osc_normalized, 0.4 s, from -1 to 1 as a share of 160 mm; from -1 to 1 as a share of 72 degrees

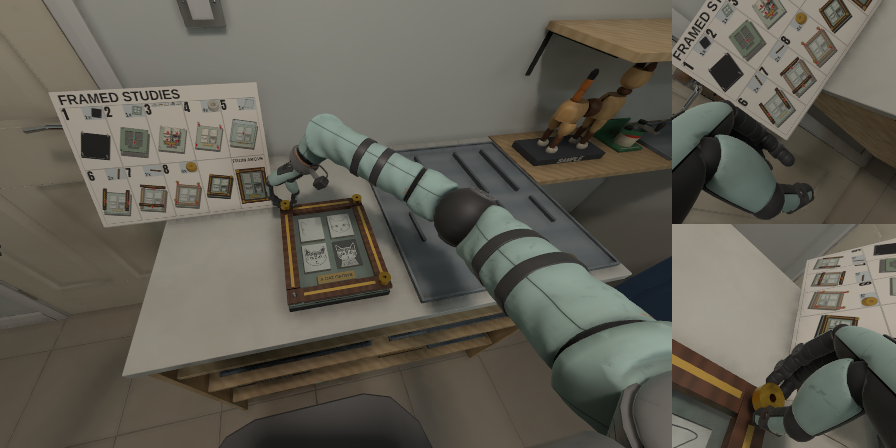R 595 8 69, 0 0 -100, 26 96 0, 17, tips 13 23 105, 20 52 105, 6 51 105. L 436 443 177, 0 0 -100, -97 25 0, 11, tips 13 -23 104, 13 -56 105, 6 -36 62. Base. Head -12 42. Camera 141 -14 512, 63 -15 -76, -20 -98 3

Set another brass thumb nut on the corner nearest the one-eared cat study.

[-0.001, -0.010, 0.001, 0.000, 0.000, 0.000, 0.96, 0.000, 0.000, 0.000, 0.000, 0.000, 0.000, 0.000, 0.000, 0.000, 0.000, 0.000, 0.000, 0.000, 0.000, 0.000, 0.75, 0.000, 0.000, 0.000, 0.000, 0.000, 0.000, 0.000, 0.000, 0.000, 0.000, 0.000, 0.000, 0.000, 0.000]
